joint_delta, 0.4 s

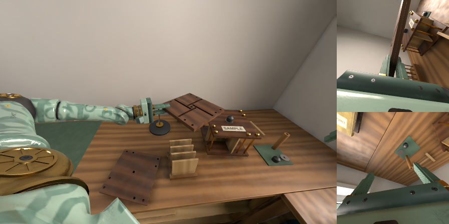R joints 81 -5 31 54 109 124 115, 697 -323 1043, 34 -1 -94, 1 100 -1, 110. L joints 57 90 -74 119 55 25 100, 504 313 1053, 79 -61 -3, -4 0 -100, 16. Torso joints 310. Base. Head 36 37. Camera 148 51 1360, 65 47 -60, 58 -81 0

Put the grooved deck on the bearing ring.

R501502501497502497501500 L499497499499506512488484 B475541491
